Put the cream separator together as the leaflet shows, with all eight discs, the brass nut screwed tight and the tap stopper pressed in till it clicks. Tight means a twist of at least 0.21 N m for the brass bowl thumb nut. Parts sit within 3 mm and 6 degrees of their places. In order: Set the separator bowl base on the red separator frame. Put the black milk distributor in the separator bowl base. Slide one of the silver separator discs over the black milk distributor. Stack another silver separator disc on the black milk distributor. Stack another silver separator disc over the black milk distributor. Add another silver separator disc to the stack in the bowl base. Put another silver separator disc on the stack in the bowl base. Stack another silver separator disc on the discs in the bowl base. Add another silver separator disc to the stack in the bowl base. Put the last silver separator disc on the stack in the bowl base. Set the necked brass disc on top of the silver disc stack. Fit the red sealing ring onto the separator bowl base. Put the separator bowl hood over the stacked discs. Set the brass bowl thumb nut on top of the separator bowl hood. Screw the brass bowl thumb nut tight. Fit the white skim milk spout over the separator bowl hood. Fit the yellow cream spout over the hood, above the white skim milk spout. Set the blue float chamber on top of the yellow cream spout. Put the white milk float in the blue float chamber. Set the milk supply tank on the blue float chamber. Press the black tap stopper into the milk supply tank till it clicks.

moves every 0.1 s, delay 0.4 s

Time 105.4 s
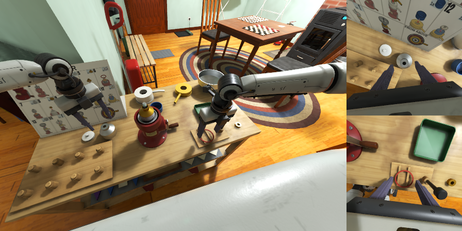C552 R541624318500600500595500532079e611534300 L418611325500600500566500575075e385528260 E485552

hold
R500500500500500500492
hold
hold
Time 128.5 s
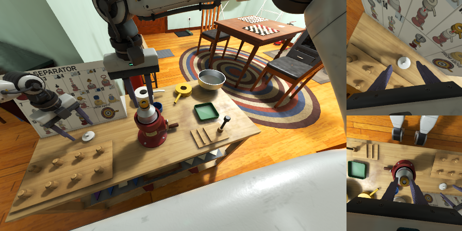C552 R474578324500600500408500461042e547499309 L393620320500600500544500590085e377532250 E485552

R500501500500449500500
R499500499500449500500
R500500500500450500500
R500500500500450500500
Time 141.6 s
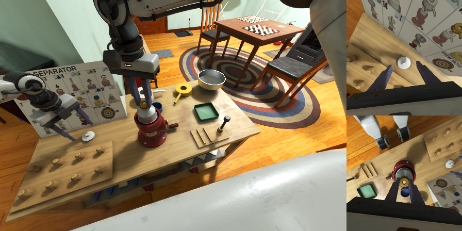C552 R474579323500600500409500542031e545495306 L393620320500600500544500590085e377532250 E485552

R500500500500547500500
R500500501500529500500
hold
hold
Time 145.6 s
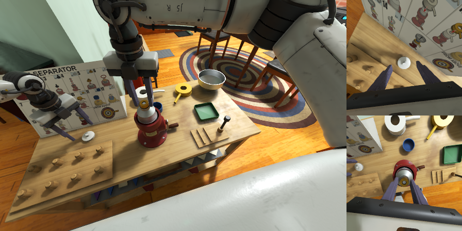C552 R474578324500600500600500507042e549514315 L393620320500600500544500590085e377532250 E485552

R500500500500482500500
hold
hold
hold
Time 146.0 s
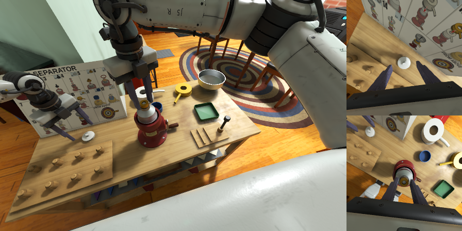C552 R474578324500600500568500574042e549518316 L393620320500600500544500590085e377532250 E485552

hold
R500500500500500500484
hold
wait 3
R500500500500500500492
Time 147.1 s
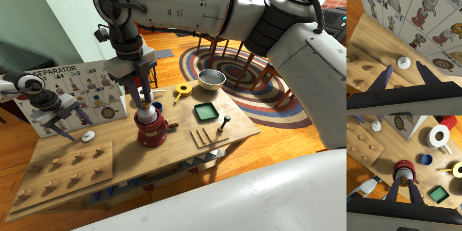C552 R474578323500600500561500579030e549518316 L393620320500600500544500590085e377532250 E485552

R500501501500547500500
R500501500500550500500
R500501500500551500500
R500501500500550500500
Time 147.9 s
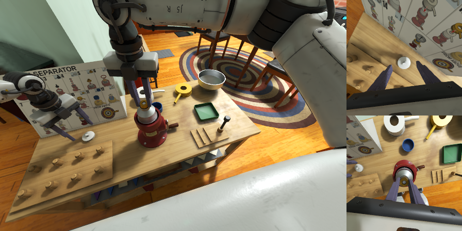C552 R474579323500600500597500477030e549514315 L393620320500600500544500590085e377532250 E485552

R500501500500550500500
R500501500500551500500e500489496
R500501500500551500500
R500501501500550500500
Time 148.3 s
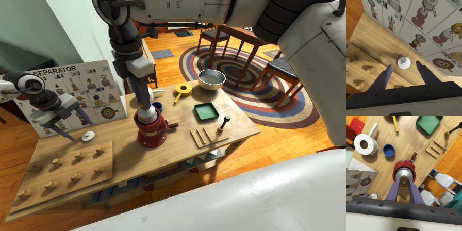C552 R474578324500600500553500415030e548510314 L393620320500600500544500590085e377532250 E485552

R500501501500550500500
R500501501500550500500
R500501500500550500500
R500501500500551500500
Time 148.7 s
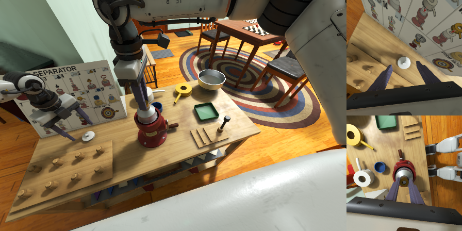C552 R474579323500600500487500401030e548507313 L393620320500600500544500590085e377532250 E485552

R500501500500551500500e497487493
R500501501500550500500
R500501501500550500500
R500501501500551499500
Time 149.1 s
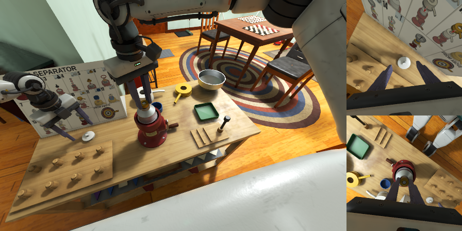C552 R474579323500600500416500446030e548503311 L393620320500600500544500590085e377532250 E485552

R500500500500551499500
R500500500500550500500
R500500500501550500500
R500500501500550499500
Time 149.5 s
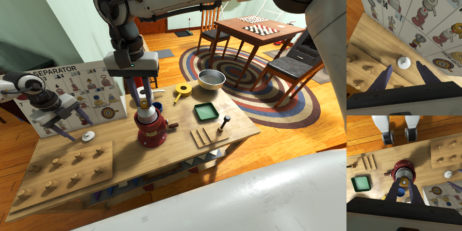C552 R474579324500600499401500511030e547499308 L393620320500600500544500590085e377532250 E485552

R500500501500550499500e492487489
R500500501500551500500
R500500500501539500500
R500500500501518500500
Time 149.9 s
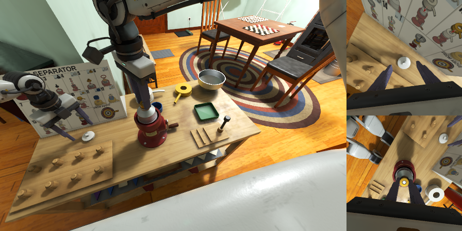C552 R474579323500600500437500577030e545494305 L393620320500600500544500590085e377532250 E485552

hold
hold
R500500501500500500512
hold
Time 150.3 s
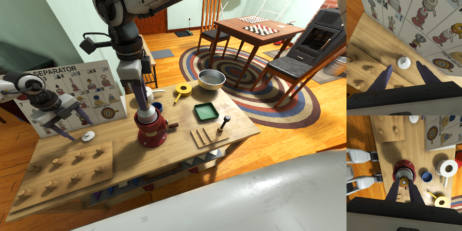C552 R474579323500600500496500600030e542489300 L393620320500600500544500590085e377532250 E485552

hold
hold
R500500500500498500500
R500500500500491500500
R500500500500482500500
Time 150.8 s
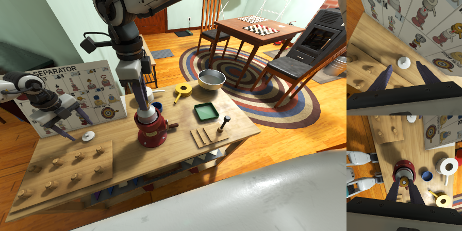C552 R474579324500600500496500600039e542489301 L393620320500600500544500590085e377532250 E485552

R500500499500468500500
R500500500500456500500
R500501500500451500500
R500501500500450500500
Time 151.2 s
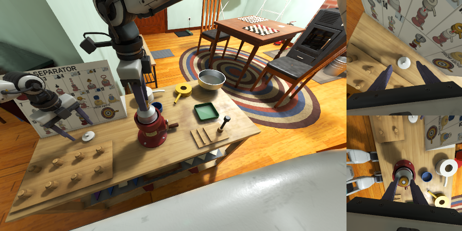C552 R474579324500600500486500599042e543490302 L393620320500600500544500590085e377532250 E485552

R500500500501449500500
R500500500501449500500
R500500500500450500500e503509506
R500500500500450500500
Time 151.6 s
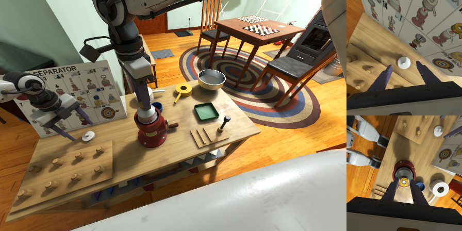C552 R474579323500600500428500569042e545495306 L393620320500600500544500590085e377532250 E485552

R500500500500449500500
R500500500500449500500
R500500500500450500500
R500501500500450500500
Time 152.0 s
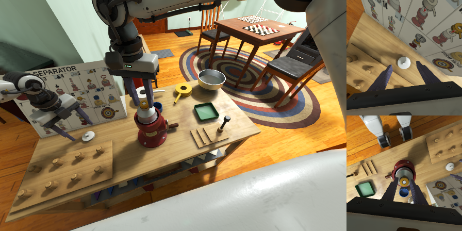C552 R474579324500600500400500508042e546498308 L393620320500600500544500590085e377532250 E485552

R500500500500449500500
R500500500500449500500e501507503
R500500500500449500500
R500500500500449500500
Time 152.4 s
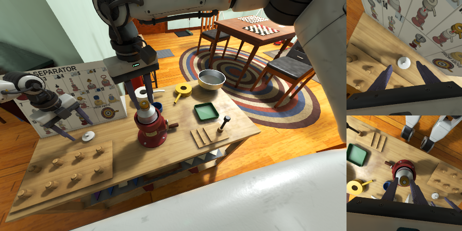C552 R474579324500600500430500428042e548505312 L393620320500600500544500590085e377532250 E485552

R500500500500450500500
R500501500500450500500
R500500500500449500500
R500500500500449500500e500505502
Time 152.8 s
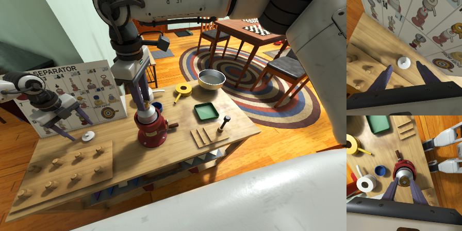C552 R474579324500600500492500400042e548507313 L393620320500600500544500590085e377532250 E485552

R500500500500450500500
R500500499500450500500
R500501500500449500500
R500500500500449500500
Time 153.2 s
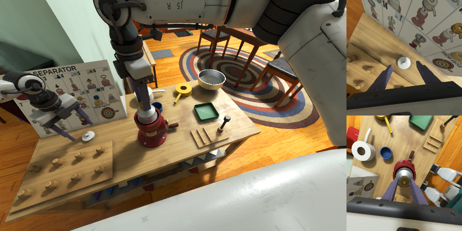C552 R474579324500600500571500430042e549512315 L393620320500600500544500590085e377532250 E485552

R500500500500449499500
R500500500501449500500
R500500500500450500500
R501500501500453500500e499501500
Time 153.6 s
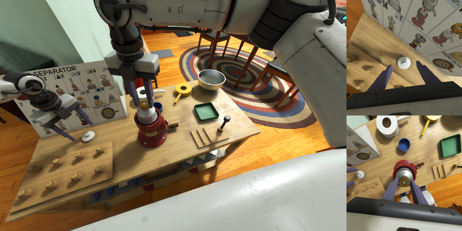C552 R474579324500600500600500491042e549515315 L393621320500600500544500590085e377532250 E485552

R500500500500471500500
hold
R500500500500499500500
hold
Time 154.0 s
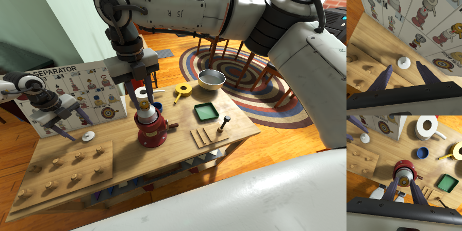C552 R474579324500600500571500570042e549518316 L393620320500600500544500590085e377532250 E485552

hold
R500500500500500500460
R500500500500500500460
R500500500500500500460
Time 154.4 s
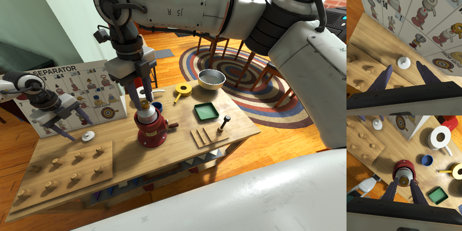C552 R474579324500600499558500581042e549518316 L393620320500600500544500590085e377532250 E485552

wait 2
R500500500501500500469
R500500500500502500500
R500501500500508500500
R500501500500517500500
R500501500500532500500
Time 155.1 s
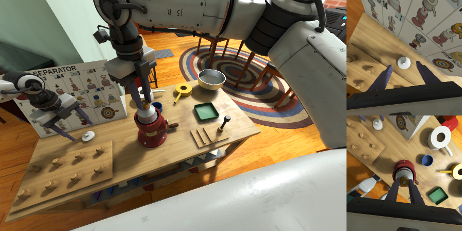C552 R474579324500600499558500581031e549518316 L393620320500600500544500590085e377532250 E485552

R500501500500545500500
R500501500500549500500
R500501500500550500500
R500501500500550500500
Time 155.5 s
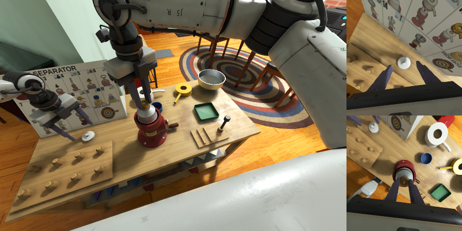C552 R474579323500600500569500573030e549517316 L393620320500600500544500590085e377532250 E485552

R500501500500550500500
R500501500500551500500e500492498
R500501500500551500500
R500501500500550500500
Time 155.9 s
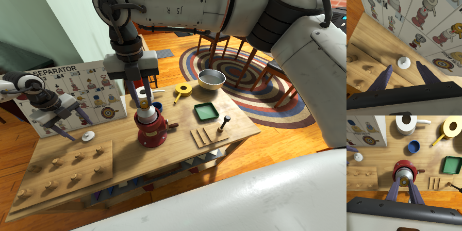C552 R474579323500600500600500499030e548515315 L393620320500600500544500590085e377532250 E485552

R500501501500550500500
R500501500500551500500e500490496
R500501500500551500500
R500501500500550500500
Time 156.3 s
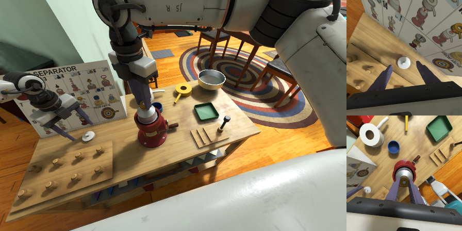C552 R474579323500600500571500429030e548512315 L393621320500600500544500590085e377532250 E485552

R500501500500550500500
R500501500500550500500
R500501500500551500500
R500501501500551500500e498489495
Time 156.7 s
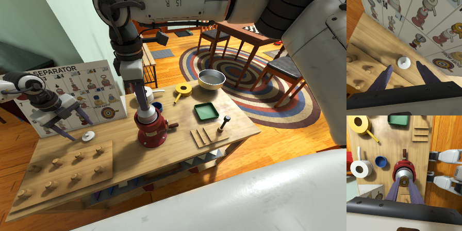C552 R474579323500600500510500401030e548508313 L393620320500600500544500590085e377532250 E485552

R500500501500550500500
R500500500500550500500
R500500500500550500500
R500500500500551500500
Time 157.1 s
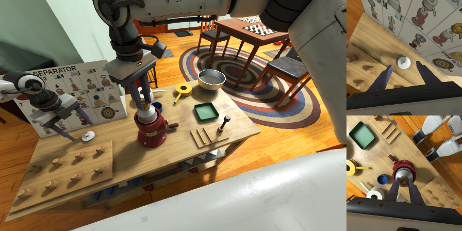C552 R474579323500600500438500422030e548505312 L393620320500600500544500590085e377532250 E485552

R500500501500551500500e495487492
R500500501500550499500
R500500501500551499500
R500500500500552500500
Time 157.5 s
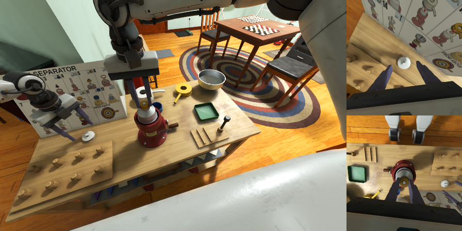C552 R474579323500600500401500487030e547501309 L393620320500600500544500590085e377532250 E485552

R499500500500552500500
R499500500500551500500
R500500500500549500500
R500500500500530500500
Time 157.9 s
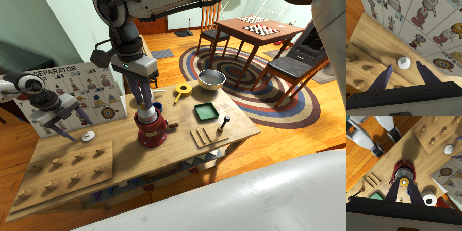C552 R474579324500600500420500560031e545495306 L393620320500600500544500590085e377532250 E485552

R500500501500511500500
hold
hold
R500500501500502500540
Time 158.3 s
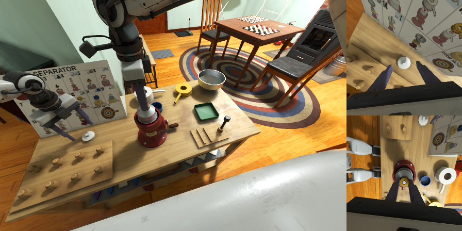C552 R474579323500600500483500599031e543491302 L393620320500600500544500590085e377532250 E485552

R500500501500502500540
R500500500500501500540
R500500500501501500540
R500500500501501500540
R500500500500501500540
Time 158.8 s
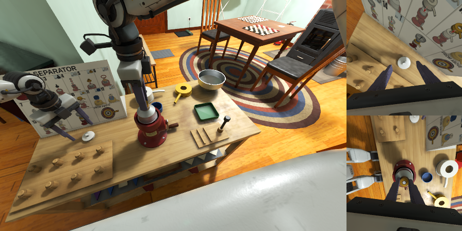C552 R474579323500600499492501600031e542490302 L393620320500600500544500590085e377532250 E485552

R500500500500500500540
R500500500500500500540
R500500499500500500540
R500500499500500500530
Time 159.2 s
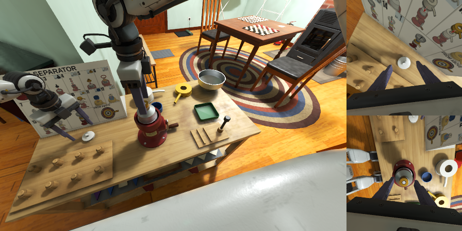C552 R474579324500600500493500600071e542490302 L393620320500600500544500590085e377532250 E485552

R500500500
hold
hold
hold
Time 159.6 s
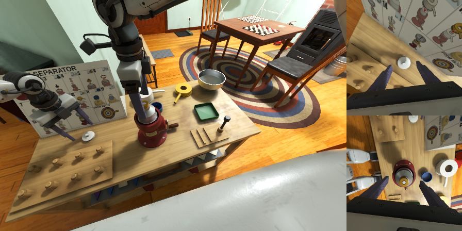C552 R474579323500600500493500600111e542490301 L393620320500600500544500590085e377532250 E485552

R500494502500499499500
R499483506500496498500
R496479514500491497500
R495484522501486496500
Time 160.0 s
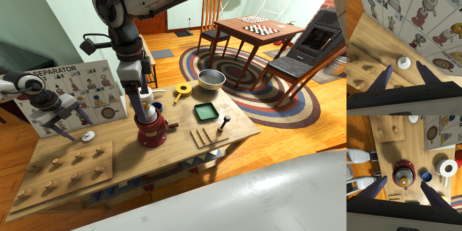C552 R474579323500600500493500600120e542490301 L393620320500600500544500590085e377532250 E485552

R494492526501484495500
R494497526502483494500
R495501525503482494500
R495503524503482495500
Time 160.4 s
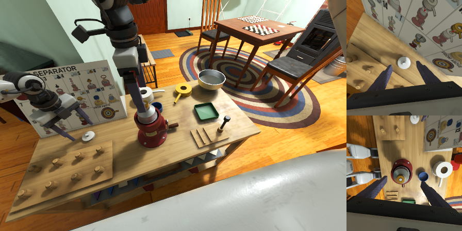C552 R473572328503600501483500599120e540490301 L393620320500600500544500590085e377532250 E485552

R495504523503483495500
R495505523504483495500
R495506522505482495500e486516501
R496506521505482495500
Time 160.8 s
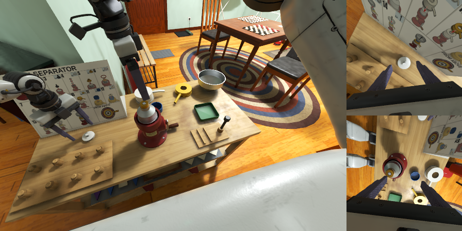C552 R471571339511599505457500590120e531497302 L393620320500600500544500590085e377532250 E485552

R495507520505483496500
R495507520505483496500
R495507519505482496500e497511503
R495507519505482497500
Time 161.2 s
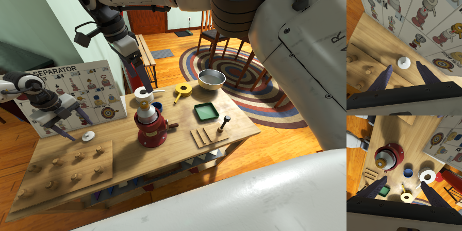C552 R468574349517598514434501575120e523504302 L393620320500600500544500590085e377532250 E485552

R495507519506483498500
R494508519506483498500
R494508518506483498500
R494508518506483498500
